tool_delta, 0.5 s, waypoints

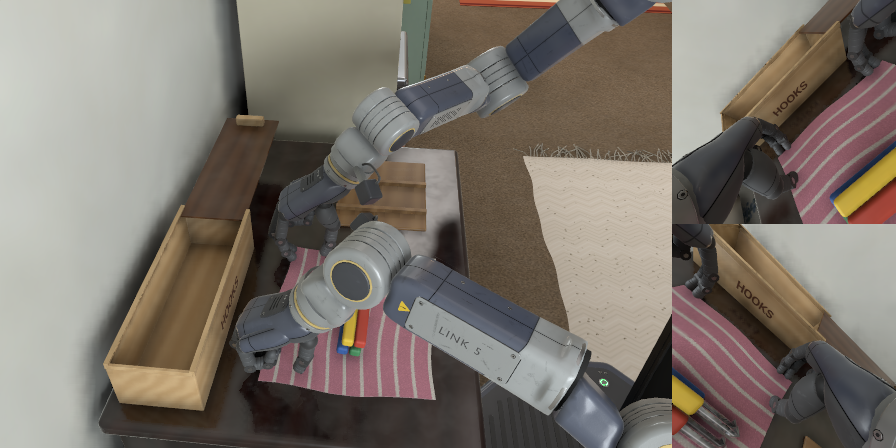R -42 607 661, 3 100 0, -100 3 -2, 34, tips 15 22 124, 24 71 125, 6 71 126, -10 40 66, -22 39 60. L -68 605 456, 2 100 -1, 96 -2 -29, 34, tips 15 -23 124, 24 -71 125, 6 -71 125, -10 -40 66, -21 -39 60. Base. Camera 626, 0 64 76, 100 0 0

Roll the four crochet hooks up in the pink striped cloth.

R499500506500500500501t500500500i500501501m501502500r500500500l500500500 L500500508500500500501t500500500i500501500m500500500r500500500l500500500 B500500500
